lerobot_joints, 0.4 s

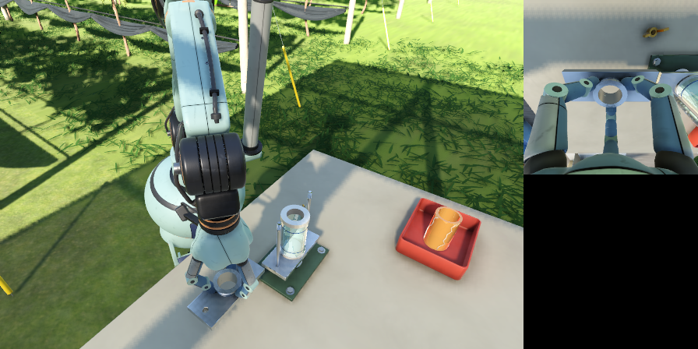R joints 14 4 109 3 56 -99, 396 -97 107, 0 0 -100, 12 99 0, 37, tips 0 -27 146, 21 13 145, -24 14 145. Torso joints 143. Camera 705 -198 581, -70 39 -60, 49 87 0
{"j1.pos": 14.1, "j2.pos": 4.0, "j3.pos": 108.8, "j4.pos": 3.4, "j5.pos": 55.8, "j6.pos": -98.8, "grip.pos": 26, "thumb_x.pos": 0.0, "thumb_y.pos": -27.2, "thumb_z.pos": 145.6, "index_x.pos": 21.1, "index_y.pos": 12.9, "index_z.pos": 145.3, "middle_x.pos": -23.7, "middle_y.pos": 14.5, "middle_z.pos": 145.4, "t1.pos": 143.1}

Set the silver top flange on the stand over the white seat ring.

{"j1.pos": 10.3, "j2.pos": -3.5, "j3.pos": 101.2, "j4.pos": 2.1, "j5.pos": 70.7, "j6.pos": -94.0, "grip.pos": 16, "thumb_x.pos": 0.0, "thumb_y.pos": -7.6, "thumb_z.pos": 137.2, "index_x.pos": -2.3, "index_y.pos": -1.3, "index_z.pos": 131.7, "middle_x.pos": -0.7, "middle_y.pos": 0.4, "middle_z.pos": 133.3, "t1.pos": 143.1}
